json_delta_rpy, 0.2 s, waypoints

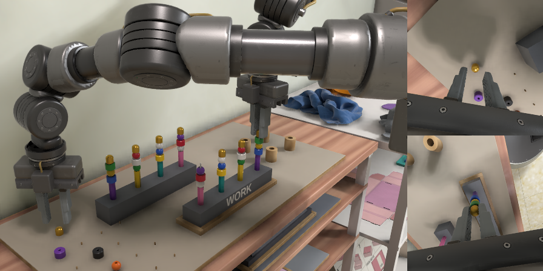R 419 143 151, 0 0 -100, -99 15 0, 14. L 601 557 54, 0 0 -100, -77 -64 0, 28. Base. Camera -70 906 521, 60 -70 -39, -76 -65 0

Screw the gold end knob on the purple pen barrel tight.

{"right": {"position": {"x": 0.4, "y": 0.1, "z": -0.2}, "rotation": {"roll": 0.3, "pitch": 0.4, "yaw": -27.5}, "grip": 0.07}, "left": {"position": {"x": 0.0, "y": 0.0, "z": -0.2}}}
